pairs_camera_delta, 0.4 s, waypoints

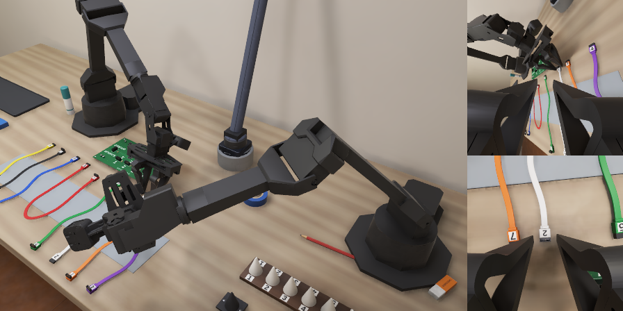R -212 92 1019, -18 91 36, -80 -35 49, 30. L -195 84 825, -12 -18 98, 34 92 21, 20. Camera 691, 0 -81 -59

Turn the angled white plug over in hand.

R: position x=-1 y=+1 z=+0 rotation rx=+0.1 ry=+0.2 rz=-0.1 grip=-26 | L: position x=+0 y=+0 z=-1 rotation rx=+0.0 ry=+0.0 rz=-0.1 grip=+1
